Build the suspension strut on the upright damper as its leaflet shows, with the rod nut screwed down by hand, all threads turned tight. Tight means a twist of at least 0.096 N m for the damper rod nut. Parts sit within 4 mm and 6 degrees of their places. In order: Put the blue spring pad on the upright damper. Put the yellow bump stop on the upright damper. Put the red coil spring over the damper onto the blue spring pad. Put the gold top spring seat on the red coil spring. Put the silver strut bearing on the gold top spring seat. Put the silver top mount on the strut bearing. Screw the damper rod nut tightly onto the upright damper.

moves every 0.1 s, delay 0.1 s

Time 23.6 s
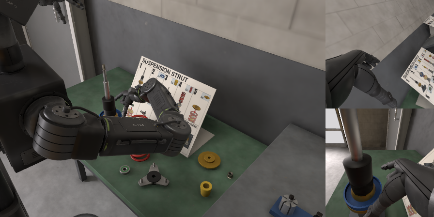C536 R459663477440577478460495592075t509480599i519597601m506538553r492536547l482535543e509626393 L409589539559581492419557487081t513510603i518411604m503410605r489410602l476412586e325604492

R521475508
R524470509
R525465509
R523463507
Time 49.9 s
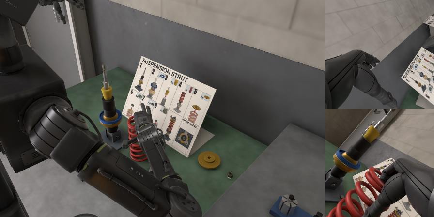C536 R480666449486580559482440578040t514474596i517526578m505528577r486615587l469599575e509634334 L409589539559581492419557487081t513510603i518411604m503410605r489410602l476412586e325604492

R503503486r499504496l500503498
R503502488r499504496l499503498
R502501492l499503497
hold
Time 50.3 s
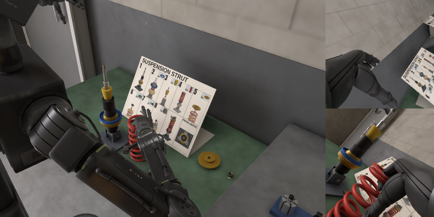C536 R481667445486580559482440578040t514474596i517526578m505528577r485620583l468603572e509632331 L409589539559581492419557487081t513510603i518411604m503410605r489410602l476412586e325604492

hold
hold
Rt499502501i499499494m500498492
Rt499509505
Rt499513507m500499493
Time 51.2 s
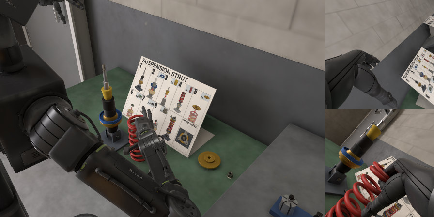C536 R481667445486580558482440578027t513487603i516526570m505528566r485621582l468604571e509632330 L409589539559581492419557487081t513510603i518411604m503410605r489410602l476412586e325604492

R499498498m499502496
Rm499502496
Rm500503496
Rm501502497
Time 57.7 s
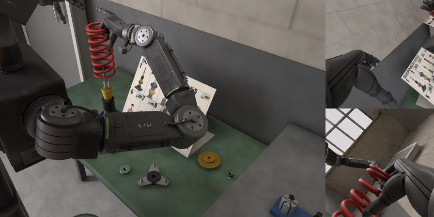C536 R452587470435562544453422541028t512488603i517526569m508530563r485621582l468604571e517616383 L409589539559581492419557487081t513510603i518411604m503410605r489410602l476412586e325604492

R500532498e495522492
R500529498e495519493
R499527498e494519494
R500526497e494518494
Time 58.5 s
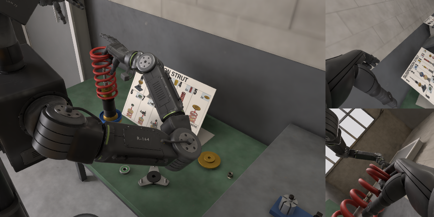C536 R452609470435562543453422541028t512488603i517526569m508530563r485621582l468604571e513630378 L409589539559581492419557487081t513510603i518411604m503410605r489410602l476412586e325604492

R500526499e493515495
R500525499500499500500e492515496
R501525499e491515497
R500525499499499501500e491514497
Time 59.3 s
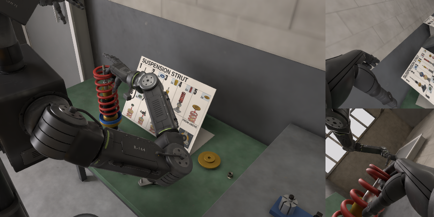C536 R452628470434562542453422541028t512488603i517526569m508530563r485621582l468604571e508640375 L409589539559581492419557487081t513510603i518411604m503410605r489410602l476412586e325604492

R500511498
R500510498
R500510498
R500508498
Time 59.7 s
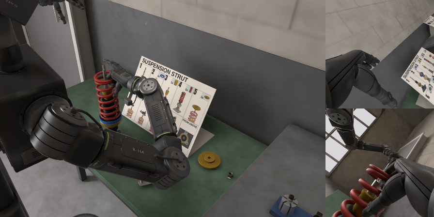C536 R452632470434563541452422541028t512488603i517526569m508530563r485621582l468604571e506642374 L409589539559581492419557487081t513510603i518411604m503410605r489410602l476412586e325604492

hold
hold
hold
hold
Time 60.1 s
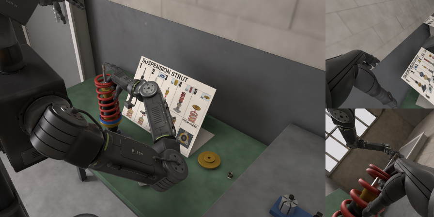C536 R452635470434563541452422541028t512488603i517526569m508530563r485621582l468604571e505643374 L409589539559581492419557487081t513510603i518411604m503410605r489410602l476412586e325604492

Rt503491496i500500505m499502508
Rt507488494i501502507m499504510
Rt511486493i501503508m499504511
R500501498t506490495i501504508m499506510
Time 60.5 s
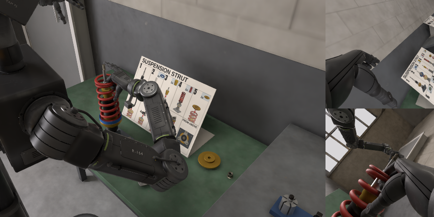C536 R452634470434562541452422541037t517480599i517527575m507532571r485621582l468604571e505643374 L409589539559581492419557487081t513510603i518411604m503410605r489410602l476412586e325604492

Rt499496498i500502506m498507510
Rt494498499i499499504m498506509
Rt494497498i499498502m499499504
Ri499499503m500496502
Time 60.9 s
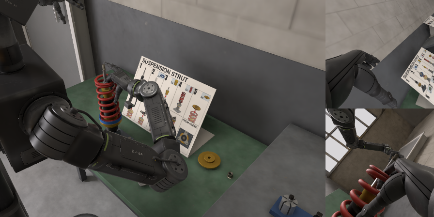C536 R452634470434562541452422541045t518477598i517529582m505539583r485621582l468604571e505643374 L409589539559581492419557487081t513510603i518411604m503410605r489410602l476412586e325604492

Ri499500503m500494500
Rt499499499i500501504m499497502
Ri500501504m499499504
Ri500501504m500500505
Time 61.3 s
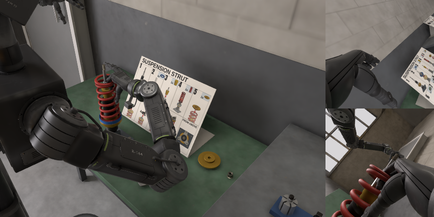C536 R452635470434562541452422541044t515474596i517529586m505533584r485621582l468604571e505643374 L409589539559581492419557487081t513510603i518411604m503410605r489410602l476412586e325604492

Ri500502504m500501505
Ri500502504m500502505
Ri500502504m499504506
R499499499i500502504m499505507
R499497499i500502504m499507507
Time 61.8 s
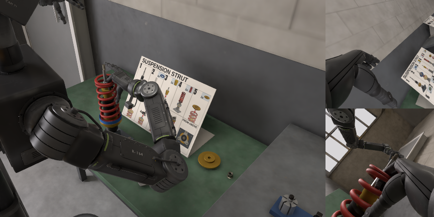C536 R452634470434562541452422541046t515474596i517532593m505534592r485621582l468604571e505643374 L409589539559581492419557487081t513510603i518411604m503410605r489410602l476412586e325604492

R499495498i500503504m499507507
R499493497i500503504m500507506
R498492497i500504504m500506506
R497490497m501506506
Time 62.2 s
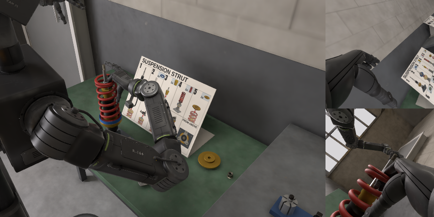C536 R453633470434562541453422541050t515474596i517535598m504537597r485621582l468604571e506642374 L410589539558581491419557487081t513510603i518411604m503410605r489410602l476412586e325604492

R497488496i501502501
R496481496
R497474497m500504501
R499469498i500500499m499503499e511483506
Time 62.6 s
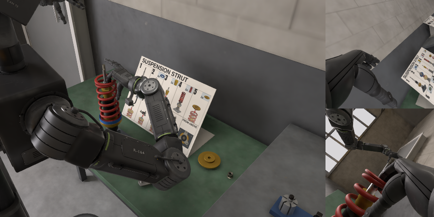C536 R452629469434563541452422541051t515474596i518537600m504538599r485621582l468604571e508640374 L409588539559581492419557487081t513510603i518411604m503410605r489410602l476412586e325604492

R502466497i499499499m499504498
R506467493m499503498
R510469489m500499498
R514474487m500497499
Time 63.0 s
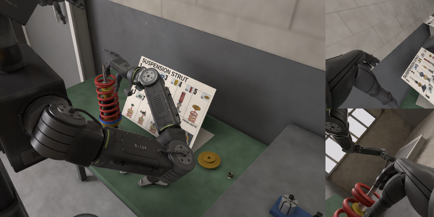C536 R453618469434563541452422541052t515474596i517536599m503541597r485621582l468604571e512634375 L409589539559581492419557487081t513510603i518411604m503410605r489410602l476412586e325604492

R514480486m501497500
R510487490m500498501
R505494494
hold
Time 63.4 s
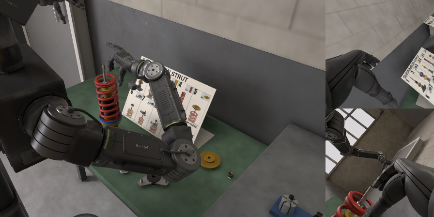C536 R457612465434563541452422541051t515474596i517536598m504538597r485621582l468604571e514631373 L409589539559581492419557487081t513510603i518411604m503410605r489410602l476412586e325604492

hold
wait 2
Ri500502502
Rt500503502i501515507m501497494r501493507l501499502
Rt499509505i499533509m502494482r502460520l503486512
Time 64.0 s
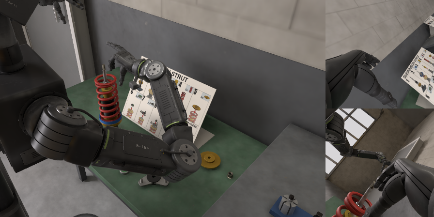C536 R458612465434562541452422541051t515474596i517540601m504537596r485620583l468604571e514632373 L409589539559581492419557487081t513510603i518411604m503410605r489410602l476412586e325604492

Rt499513507i497545504m502496474r505423504l510449513
Rt498513506i496539499m501501474r506422472l514432488
Rm500503484r505450455l511445470
Rl506476468
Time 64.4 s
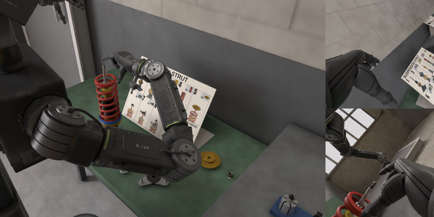C536 R458612465434562541452422541060t513488603i513586605m506535566r491535569l481537568e513632373 L409589539559581492419557487081t513510603i518411604m503410605r489410602l476412586e325604492

Rm499501497
Rm500502497
R504499497499502499500t500505501i499494500l500500496
R513499494497506498500t500509500i499488494m500501499
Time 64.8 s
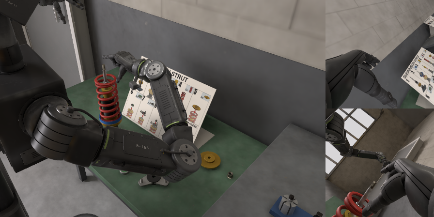C536 R458612465434563541452422541059t513490604i513586605m505537562r492533556l482533553e514631372 L409589539559581492419557487081t513510603i518411604m503410605r489410602l476412586e325604492

R524500490494511496500t500512495i500488492
R534501487492516495500t500513489i501489487e516476466
R540503485490519495500t500511487i500497494e516472460
R542506484490520495500t500504493i500497494e514469458
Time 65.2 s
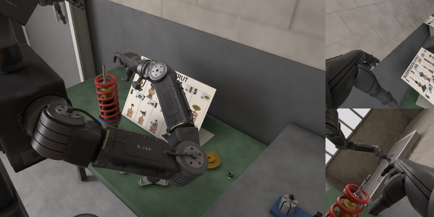C536 R468613462444569546456429555035t513506595i513570594m505537562r492533556l482533550e518625362 L409589539559581492419557487081t513510603i518411604m503410605r489410602l476412586e325604492

R543509484489521496500t500503497i500501500e510471460
R543511485488521496500t500506500i501493497m500500499r500501499l500500499e507474463
R544513485488521497500t500501499i500499499m500499500
R543515485487521498500t500503499i500497499m500500499
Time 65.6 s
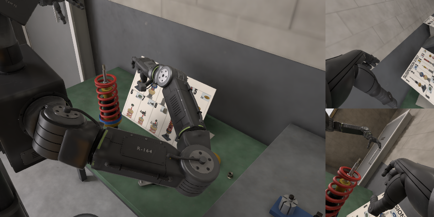C536 R483617457459578548469439573028t513511592i513567592m505537562r492534555l482533550e521616349 L409589539559581492419557487081t513510603i518411604m503410605r489410602l476412586e325604492

R543517485487521499500t500498499i500502500m500500501
R543518485488521500500t500499499i500502500r500500501l500500501
R543520485488521500500
R544521486488521501500
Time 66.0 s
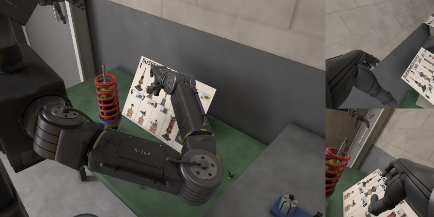C536 R498623452470585544489451586030t513510591i513569591m505537563r492534555l482533550e521611340 L409589539559581492419557487081t513510603i518411604m503410605r489410602l476412586e325604492

R543523486488521502500
R543524486488521503500
R543526486488521504500
R543528486489522505500
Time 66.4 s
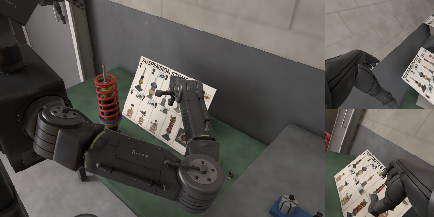C536 R513632448477590538512464592031t513510591i513569591m505537563r492534556l482533550e520609335 L409589539559581492419557487081t513510603i518411604m503410605r489410602l476412586e325604492

R542530486489522505500e498499493
R542532486490521506500e499499497
R543534486490521506500
R543537486491521507500
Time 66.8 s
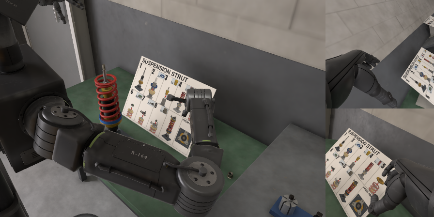C536 R528642443479592533538477590031t513510591i513569591m505537563r492534556l482533550e519609334 L409589539559581492419557487081t513510603i518411604m503410605r489410602l476412586e325604492

R542541486491522508500
R542545486492522508500
R540550487493521508500
R538555487494519508500
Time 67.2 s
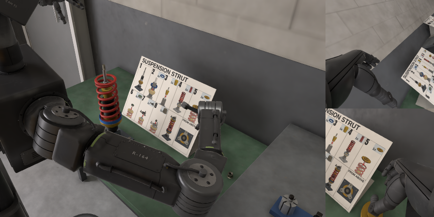C536 R542657439478593529561490579031t513510591i513569591m505537563r492534556l482533550e519612335 L409589539559581492419557487081t513510603i518411604m503410605r489410602l476412586e325604492

R533559489495517507500
R526562491496514506500
R517558494497510504500
R509548496
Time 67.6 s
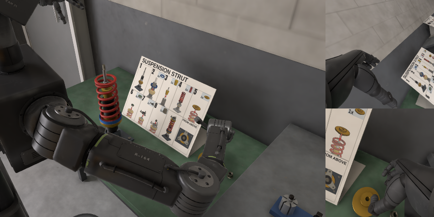C536 R552677436475593528574500568031t513510591i513569591m505537563r492534556l482533550e518620340 L409589539559581492419557487081t513510603i518411604m503410605r489410602l476412586e325604492

R503533498e498511510
hold
hold
hold
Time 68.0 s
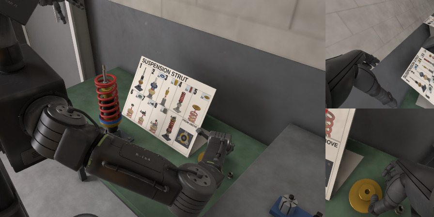C536 R553686436475593528575500566031t513510591i513569591m505537563r492534556l482533550e518622342 L409588539559581492419557487081t513510603i518411604m503410605r489410602l476412586e325604492

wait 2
R500500499
R498504501
R495512505
R492520507
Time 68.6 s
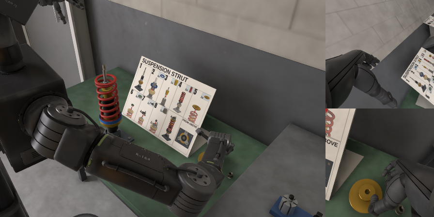C536 R553686436475593528575500566031t513510591i513569591m505537563r492534556l482533550e517623343 L409589539559581492419557487081t513510603i518411604m503410605r489410602l476412586e325604492

R492525508
R493525506
R496523504
R497520502
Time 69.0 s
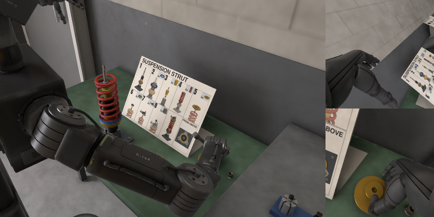C536 R550694439475593528575500566031t513510591i513569591m505537563r492534556l482533550e516627347 L409589539559581492419557487081t513510603i518411604m503410605r489410602l476412586e325604492

R499518500
R499513499
R500507499
hold
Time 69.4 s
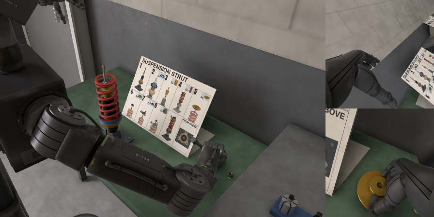C536 R550700439475593528575500566031t513510591i513569591m505537563r492534556l482533550e515630349 L409589539559581492419557487081t513510603i518411604m503410605r489410602l476412586e325604492

Rt499500500
hold
hold
Rt500506500i500494500
Rt501512500i501489500
